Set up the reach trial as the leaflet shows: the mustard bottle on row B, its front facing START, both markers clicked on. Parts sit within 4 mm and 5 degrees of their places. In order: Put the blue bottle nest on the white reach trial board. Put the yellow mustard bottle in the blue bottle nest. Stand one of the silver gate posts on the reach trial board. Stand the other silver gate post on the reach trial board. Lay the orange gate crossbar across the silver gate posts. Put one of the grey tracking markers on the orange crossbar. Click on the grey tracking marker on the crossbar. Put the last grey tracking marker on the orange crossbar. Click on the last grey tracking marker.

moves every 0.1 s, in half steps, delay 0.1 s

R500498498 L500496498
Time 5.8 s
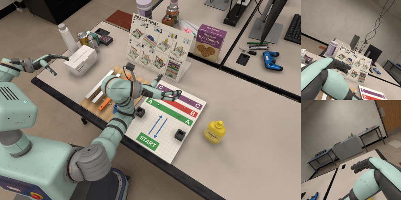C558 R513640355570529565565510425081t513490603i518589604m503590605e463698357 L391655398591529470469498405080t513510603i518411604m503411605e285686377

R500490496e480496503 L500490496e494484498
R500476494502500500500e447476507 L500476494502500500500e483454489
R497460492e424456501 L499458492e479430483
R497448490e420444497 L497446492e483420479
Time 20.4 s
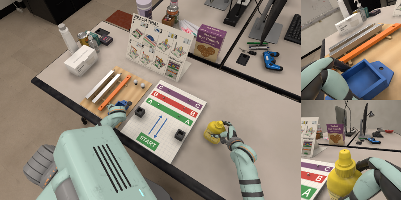C558 R571712340446571545564500577068t513500605i518579606m504580605e579691228 L442735381517595526583500445080t513508604i518413605m503413605e400711308

Rt500503500i500497500m500495500 Lt500494500i500505500m500505500
Rt500503500i500497500m500495500 Li500505500m500505500
Rt500503500i500497500m500495500 Lt500494500i500505500m500505500
Rt500503500i500497500m500495500 Lt500494500i500505500m500505500
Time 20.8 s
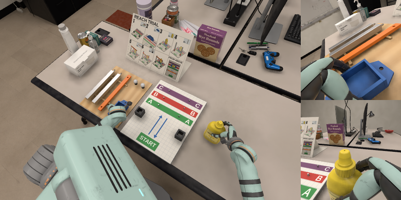C558 R571712340446571545564500577059t513503605i518576606m504573606e579691228 L442735381517595526583500445069t513501604i518420605m504419605e400711308

Rt500503500i500497500m500495500 Lt500499500i500501500m500505500
Rt500503500i500496500m500495500 Lt500492501i500505501m500502500
Rt500503500m500499500 Lt501475499i500515500m500507500
Rt500499500i500496500 Lt502460494i499525498m500512499
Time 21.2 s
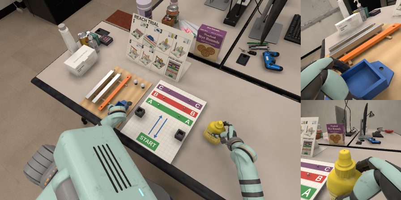C558 R571712340446571545564500577051t513506605i518572606m504568606e579691228 L442735381517595526583500445065t513500604i518422605m504422605e400711308

Ri500496500 Lt503456491i499528497m500515499
Ri500496500 Lt503457490i499529496m500515498
Ri500500499
Rt500515499i500491499m500494499
Rt502530494i500481496m500489497
Rt503540489i499474494m500486496
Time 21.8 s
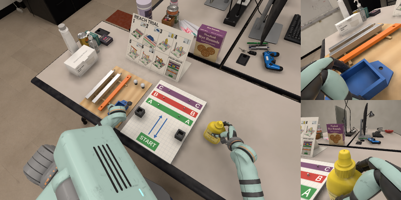C558 R571712340446571545564500577048t513507605i518568605m504568606e579691228 L442735381517595526583500445061t513497605i517423605m503423605e400711308

Ri499475493 L498494498
Rt503541487i499472492m500483496 L498484498
L500470500500502500500
L508450501500510500500
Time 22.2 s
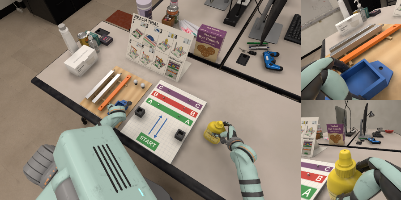C558 R571712340446571545564500577045t513509605i517566605m503567605e579692228 L442734381517595526583500445061t513497605i517423605m503423605e401711307

L518438501500518500500e511496519
L532442504500526500500e506490528
L544450507500532500500e504488534
L552462507500536500500
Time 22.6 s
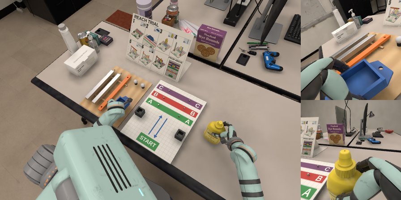C558 R571712340446571545564500577045t513509605i517566605m503566605e579691228 L447723382520595523575500434061t513497605i517423605m503423605e403710311

L560472506500536500500
L562478508500536498500
L564482508500536498500
L564488508500536498500e501474546
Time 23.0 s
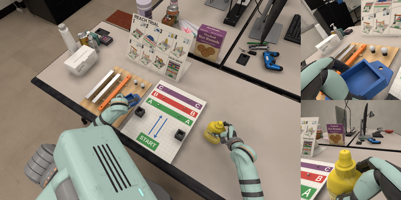C558 R571712340446571545564500577045t513509605i517566605m503566605e579691228 L460716384526595517554500416061t513497605i517423605m503423605e404707319

L566492508500536498500e501472548
L566494508500536498500
L564496508500536498500
L566498508500538500500
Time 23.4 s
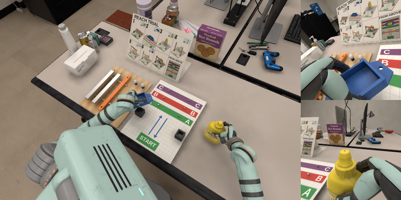C558 R571712340446571545564500577045t513509605i517566605m503566605e580692228 L475715386529595509529500404061t513497605i517423605m503423605e406702329

L566500508500538498500
L566500508500536498500
L566502508500536498500
L566502508500536498500
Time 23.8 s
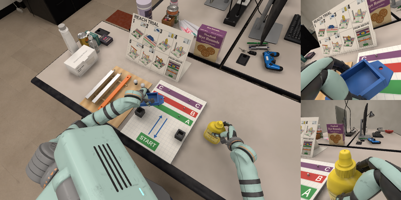C558 R571712340446571545564500577045t513509605i517566605m503566605e579692228 L490716387530595500501500400061t513497605i517423605m503423605e410696336

L565502510500536498500t502458490
L566506508500536498500
L564508508500536498500
L564510508500536498500
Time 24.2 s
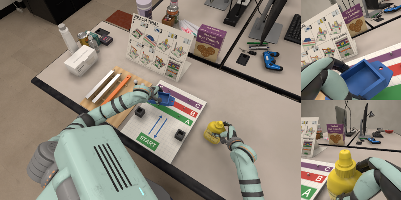C558 R571712340446571545564500577045t513509605i517566605m503566605e579692228 L505717389529595492473500404061t513497604i517423605m503423605e418691342

L564512508500534498500
L558520508500530498500
L550528505500522498500
L530530502500512498500
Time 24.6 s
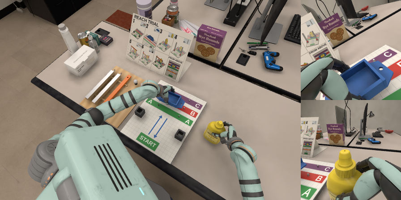C558 R571712340446571545564500577045t513509605i517566605m503566605e579692228 L519721391526595484449499414061t512497604i517423605m503423605e429686346

L508530501
L500518500
hold
hold
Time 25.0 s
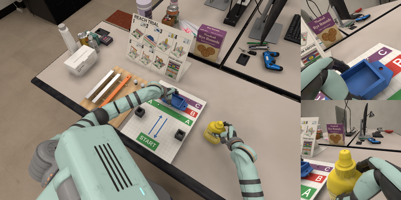C558 R571712340446571545564500577045t513509605i517566605m503566605e579692228 L524728392526595482445500417061t512497604i517423605m503423605e433685345

hold
L498496498502500500500
L498494496
L496498496
L496504498
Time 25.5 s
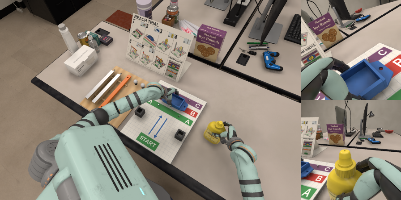C558 R571712340446571545564500577045t513509605i517566605m503566605e579692228 L524728392526595483445500417061t512497604i517423605m503423605e433686345

L498506500
Rt502541487 L498506498
L498506498
L498508498
